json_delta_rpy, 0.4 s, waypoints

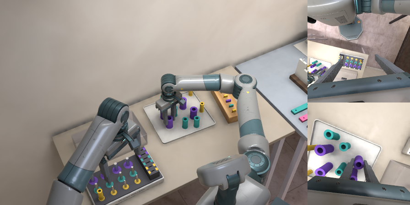R 604 -390 53, 0 0 -100, 21 98 0, 37. L 369 132 488, 0 0 -100, 0 100 0, 128. Base. Camera -198 573 1550, 46 -49 -74, -76 -65 -4

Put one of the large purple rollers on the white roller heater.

{"right": {"position": {"x": 0.0, "y": 0.2, "z": 40.8}, "grip": 0.21}, "left": {"position": {"x": -0.1, "y": 0.0, "z": 0.0}}, "base": {"forward": -0.1, "left": 0.0, "turn_left": 0.0}}
